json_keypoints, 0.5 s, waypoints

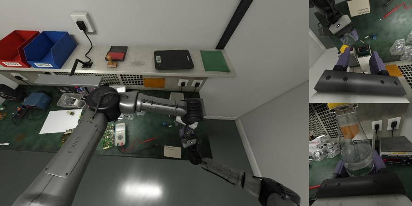R 422 -217 159, 98 21 0, 21 -98 0, 57. L 404 -155 335, 0 -2 -100, 47 88 -2, 53. Base. Head 0 60. Camera 227 0 875, 50 0 -87, 0 -100 0
{"right": {"points": [305.0, -242.4, 159.7, 414.1, -179.2, 159.2, 430.5, -254.6, 159.4]}, "left": {"points": [403.8, -151.8, 454.7, 421.3, -122.5, 334.1, 387.0, -186.6, 335.4]}, "base": [0.0, 0.0, 0.000], "head": [0.002, 1.047]}

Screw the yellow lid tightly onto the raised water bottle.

{"right": {"points": [327.4, -236.0, 213.3, 434.8, -171.0, 213.9, 452.8, -242.6, 213.5]}, "left": {"points": [423.3, -52.4, 407.9, 437.6, -19.7, 287.7, 408.3, -86.2, 288.1]}, "base": [0.0, 0.1, 0.000]}
